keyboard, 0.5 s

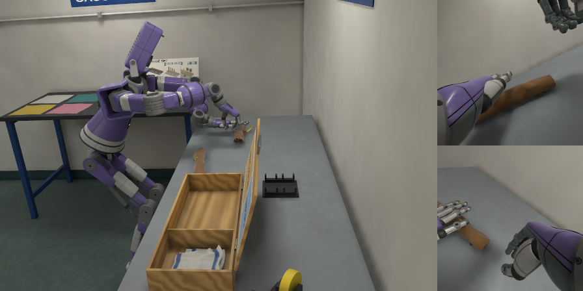R 15 655 1895, -14 99 7, 99 14 -1, 20, tips 15 29 124, 21 64 125, 4 64 125, -12 65 121. L 33 769 2067, 52 84 -15, -86 51 -6, 30, tips 56 -104 75, 27 -143 96, 4 -154 102, -18 -145 97. Base. Camera 1628, -2 37 93, 100 6 0

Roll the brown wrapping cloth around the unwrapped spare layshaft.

L> a39 f9 w2 q1
